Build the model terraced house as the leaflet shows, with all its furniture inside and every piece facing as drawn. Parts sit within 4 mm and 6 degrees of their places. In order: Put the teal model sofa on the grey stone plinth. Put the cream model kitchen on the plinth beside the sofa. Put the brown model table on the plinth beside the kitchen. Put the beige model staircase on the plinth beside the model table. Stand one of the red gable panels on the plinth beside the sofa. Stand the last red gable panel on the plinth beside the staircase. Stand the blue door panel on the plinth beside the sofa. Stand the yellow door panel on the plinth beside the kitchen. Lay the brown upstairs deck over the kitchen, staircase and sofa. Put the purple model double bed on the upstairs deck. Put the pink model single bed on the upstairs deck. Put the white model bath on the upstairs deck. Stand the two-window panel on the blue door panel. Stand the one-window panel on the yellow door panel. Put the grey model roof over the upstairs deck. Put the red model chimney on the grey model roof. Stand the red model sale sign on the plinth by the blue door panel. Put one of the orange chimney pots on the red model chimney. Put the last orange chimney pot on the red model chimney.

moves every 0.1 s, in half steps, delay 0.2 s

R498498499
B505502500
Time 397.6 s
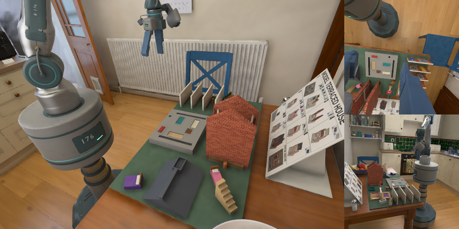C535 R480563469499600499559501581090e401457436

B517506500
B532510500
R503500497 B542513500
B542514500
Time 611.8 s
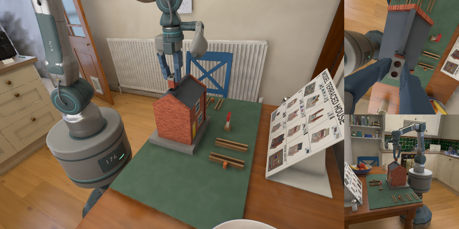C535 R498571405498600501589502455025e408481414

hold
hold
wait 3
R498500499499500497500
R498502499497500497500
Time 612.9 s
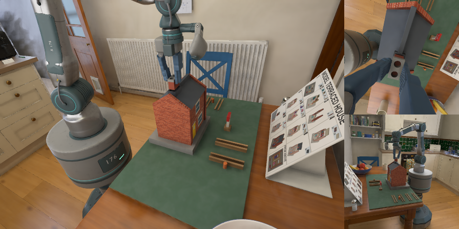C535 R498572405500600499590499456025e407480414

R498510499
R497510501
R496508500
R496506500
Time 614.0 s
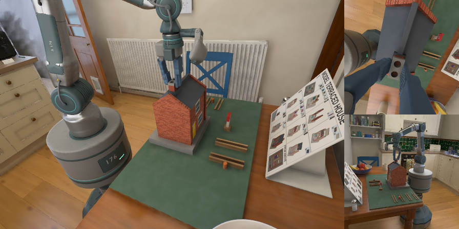C535 R498575405500600499590499456025e408481414

R497500501500500500500
R497498501
hold
hold
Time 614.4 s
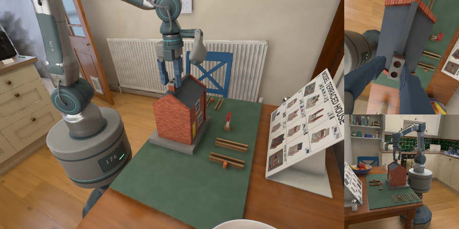C535 R498576405500600500589499455034e408481414

R498492499
R498482499
R500466500500498500500
R502450501
R524454506503490499500
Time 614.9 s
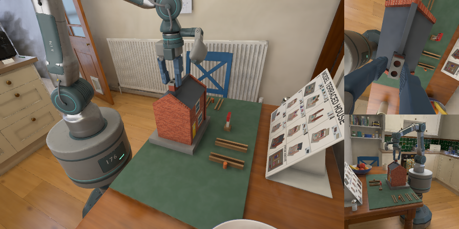C535 R498573405501600500589499455034e407480414

R561476516505474498500
R592496524507460499500
R604500527507450499500
R600500527510448498500
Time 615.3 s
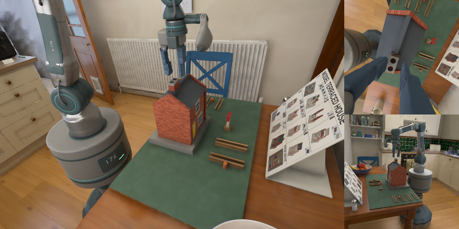C535 R507566407501600502595500467034e417483414

R598504526510448498500
R596516525510448498500
R594528524512446499500
R588542524511446500500
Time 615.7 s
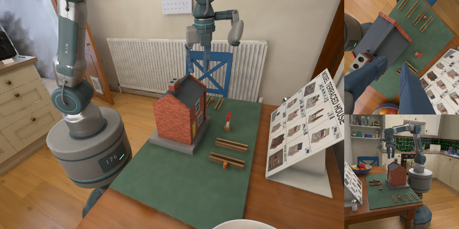C535 R529567413499600508600501505034e439491413

R579556520510448502500
R566572518510448502500
R555584514510448502500
R541590512507448503500
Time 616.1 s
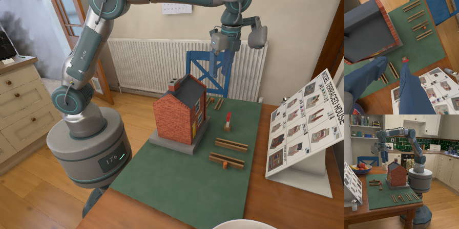C535 R547578418491599514590502543034e460507413

R529596509506448505500
R519594506506450505500
R510588502506454505500
R504574502505464504522
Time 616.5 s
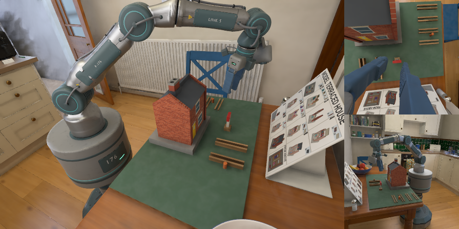C535 R556598420481597515567502574034e475525414

R500562500503474503500
R498548499502484501500
R496534498500490500500
R496522498
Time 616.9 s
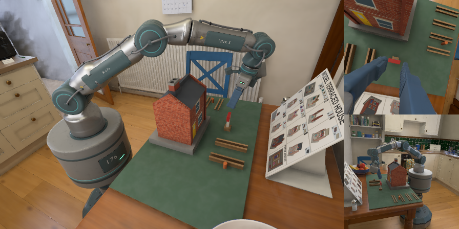C535 R557613421474596512547501588048e480534415

R498512499
R498504499500500500500
hold
hold
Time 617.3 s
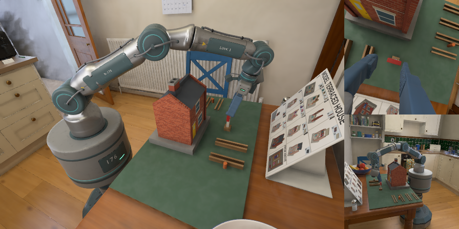C535 R557618421474596511544501590056e481536415

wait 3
R496502500
R496508500
R496518500
R496528498
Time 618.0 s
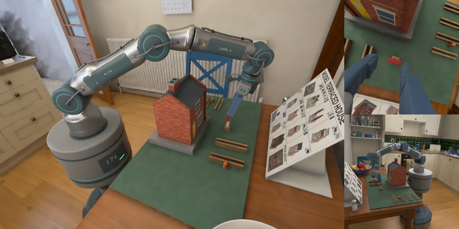C535 R557619421474596511544501590056e481536415

R496532498
R497530497
R497520497
R495512498
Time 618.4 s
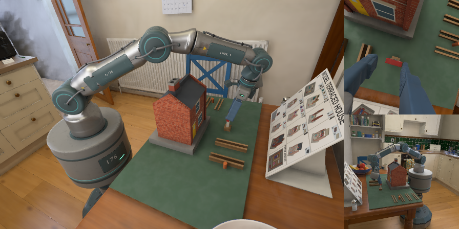C535 R557625420474596511544501590056e482538415

R496504500
hold
hold
R498496499500500500474
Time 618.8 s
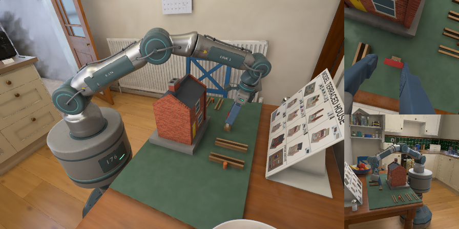C535 R557628420474596511544501590056e483539415

hold
R496498498
hold
hold
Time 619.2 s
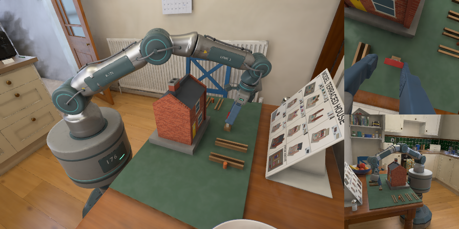C535 R557628420474596511544501590044e483539415

hold
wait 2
R497486501
R496470500
R496446500500496500500
